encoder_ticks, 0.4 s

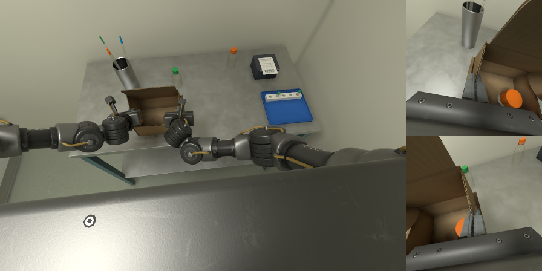R joints 36 -2 -94 69 53 -65 -133, 562 42 133, 83 -2 -56, -3 -100 -2, 2. L joints 56 40 -111 102 13 -62 -84, 565 241 147, 76 1 -65, 3 -100 2, 2. Torso joints 944. Base. Camera 109 -6 818, 42 -5 -91, -11 -99 0
2453,2021,973,2833,2648,1313,535,2,2690,2506,791,3204,2194,1348,1096,2,944,0,0,2048

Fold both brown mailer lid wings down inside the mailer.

2430,1982,860,2693,2750,1420,580,0,2655,2440,610,3122,2645,1385,861,0,945,0,0,2048
